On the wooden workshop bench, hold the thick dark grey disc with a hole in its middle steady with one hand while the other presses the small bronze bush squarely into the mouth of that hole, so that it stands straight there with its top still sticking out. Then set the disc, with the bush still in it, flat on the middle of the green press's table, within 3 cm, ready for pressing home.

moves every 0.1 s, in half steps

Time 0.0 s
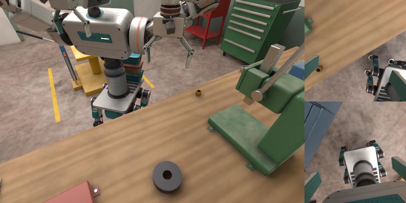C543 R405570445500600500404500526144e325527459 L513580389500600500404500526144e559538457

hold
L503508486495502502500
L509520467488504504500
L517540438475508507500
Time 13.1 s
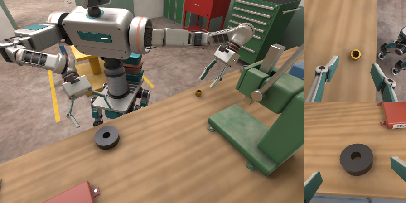C543 R439625360553560441426500433141e328584434 L572624423452585478458500591073e574604509

hold
hold
R509508489 L493510497500500500496
R521520476500498500494 L486520492500500500489
R536534459 L473534487
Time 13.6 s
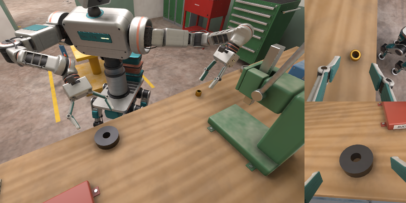C543 R440626358554560441426500433141e329585433 L571625423452585478458500591061e574604509

R545546447499498502486 L466546484500500500493
R544552449 L464550483
R537556457500500500493 L467548485500500500494
R528552468 L473542487
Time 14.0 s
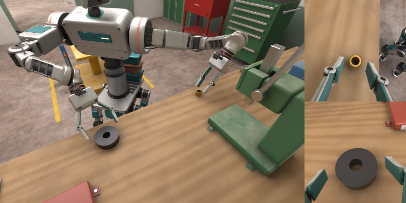C543 R447634350554561442426500432119e339590432 L565633420452585478458500591048e573610508

R520546478 L479534489
R512530487 L485524494
R505516493
hold
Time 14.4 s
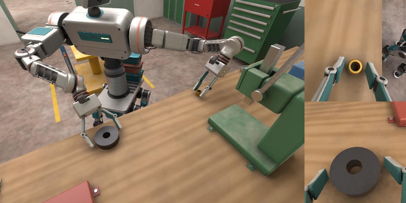C543 R450639347554560441426500432120e344594432 L562637419452585478458500591048e572613508

hold
hold
R500500500497500501460 L500500500500500500460
R500500500497500501460 L500500500500500500460
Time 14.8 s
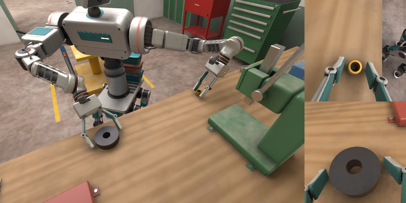C543 R450640347554560441426500432112e344594432 L562637419452585478458500591048e572614509

R500500500500500500460 L500500500500500500460
R500500500500500500460 L500500500500500500460
R500500500500500500490 L500500500500500500470
R500500500500500500490
R500500500500500500490
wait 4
L496476498
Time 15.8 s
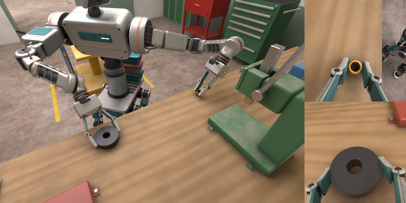C543 R450640347554560441426499432096e344594432 L562637419452585478458500591030e572614508

L491450494
L480416485
L464400477
L437410459
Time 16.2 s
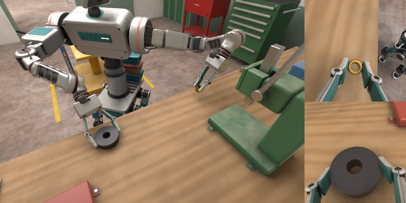C543 R450640347554560441426499432096e344594432 L560627417452585478458500591030e574609505

L411436442
L393466429
L384484423
L381494422
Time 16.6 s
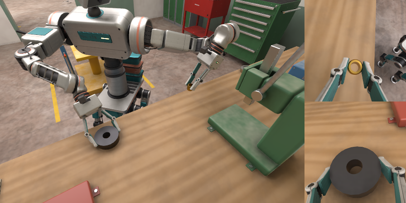C543 R450640347554560441426499432096e344594432 L544619407453585479458500591030e576609492

L379496421497498501500
L379498421
L379498421
L379500421
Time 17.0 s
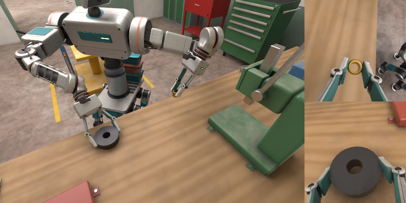C543 R450640347554560441426499432096e344594432 L525618394453586478458500591030e577607477

L379500421499498502500
L379500421
L379500421
L379500421
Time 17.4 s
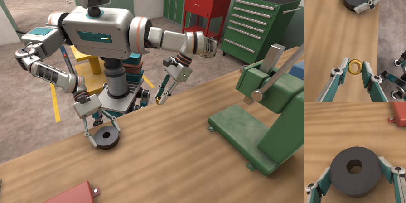C543 R450640347554560441426499432096e344594432 L505618382453586478458500591030e576596462

L379500421497496503500
L379500421
L380500419
L380500419e438404397
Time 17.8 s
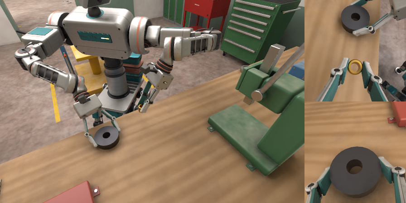C543 R450640347554560441426499432096e344594432 L485618369453585477456500590030e570578447

L380500419499498502500e428420395
L380500419
L380502419
L388514425
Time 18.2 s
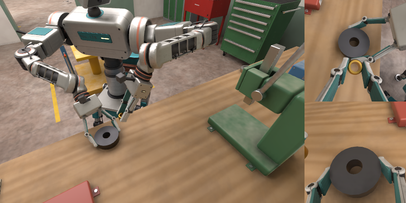C543 R450640347554560441426499432096e344594431 L466618357453586478456500590030e557565430

L401528434
L427544451
L455552467
L477542482497498501500
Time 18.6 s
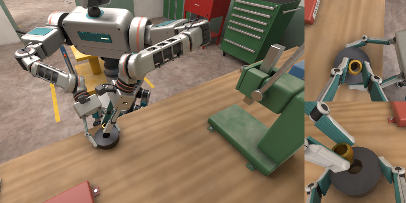C543 R450640347554560441426499432096e344594431 L452624348453585477456500590030e546562419

hold
hold
hold
hold
hold
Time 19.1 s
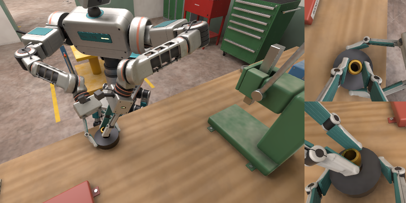C543 R450640347554560441426499432096e344594431 L451627347453585476455500589030e545562418

hold
L501502498
L503506499
L503510499
L502514501e502514496
